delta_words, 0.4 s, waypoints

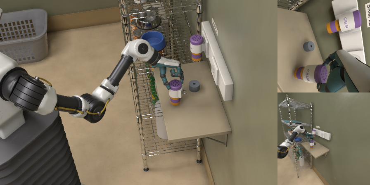R 33 1343 1389, 22 87 -44, 91 -2 42, 32, tips 10 13 124, 16 75 125, 6 45 62, -10 43 56, -22 42 51. Base. Camera 1457, -6 70 71, 100 9 0

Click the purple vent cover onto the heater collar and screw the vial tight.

R left 1 up 1 near 1 ccw 43 close 15t503526495i502476494m500500500r500499500l500500500 B500500500
